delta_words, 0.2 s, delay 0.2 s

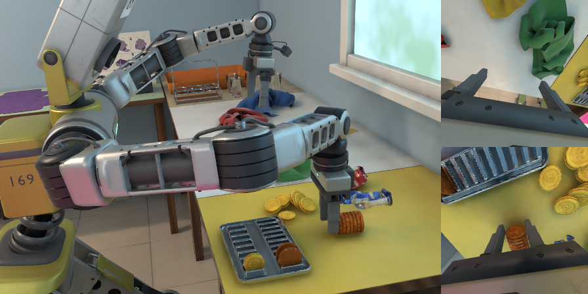R 187 483 825, 0 100 0, -9 0 100, 42. L 80 333 1282, -14 99 -3, 21 0 -98, 110. Base. Camera 514, -3 35 94, 100 7 0

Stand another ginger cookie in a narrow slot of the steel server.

R left 5 up 21 near 2 cw 2 close 3 B500500500
